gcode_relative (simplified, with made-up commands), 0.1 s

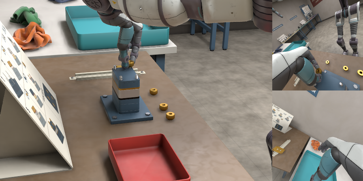R 545 -429 444, 0 0 -100, 100 0 0, 119, tips 21 -14 152, 30 130 154, 6 130 155. L 691 112 135, 0 0 -100, 55 84 0, 8, tips 21 -37 153, 24 -77 154, 8 -54 90. Camera 837 1342 585, -12 -91 -40, -99 13 1

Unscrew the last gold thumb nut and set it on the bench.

T1 G91 G1 X-0.1 Y-0.2 Z0.0
T2 G91 G1 X0.2 Y0.8 Z-0.1 A0.1 B0.0 C9.7 S0.0
T2 M100 (middle) 0.0 0.0 -1.7
